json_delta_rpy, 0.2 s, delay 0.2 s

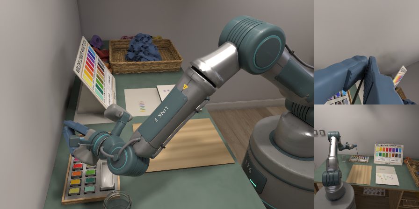R 798 -32 220, 65 -75 -13, -53 -57 63, 1. Base. Camera 654 554 671, -16 -82 -55, -98 17 4

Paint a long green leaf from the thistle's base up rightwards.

{"arm": {"position": {"x": -28.5, "y": -38.5, "z": -0.7}, "rotation": {"roll": -0.4, "pitch": 0.2, "yaw": -6.8}, "grip": 0.00}}
